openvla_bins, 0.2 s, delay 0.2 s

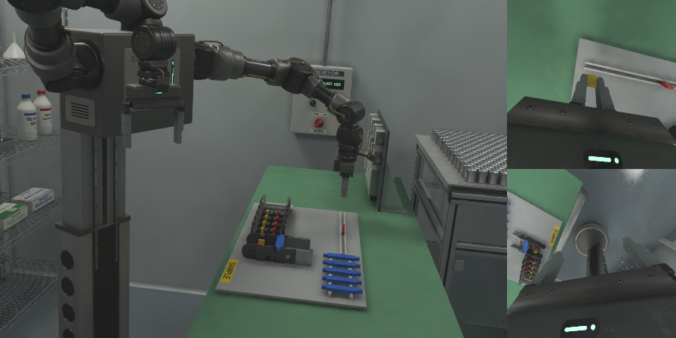R -220 -64 1268, -6 96 26, -81 11 -58, 110. L 322 83 2053, -5 96 26, -14 25 -96, 17. Base. Camera 687, 6 -96 -26

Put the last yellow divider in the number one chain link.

128 128 128 128 128 128 255 89 126 120 128 127 128 0 128 128 128
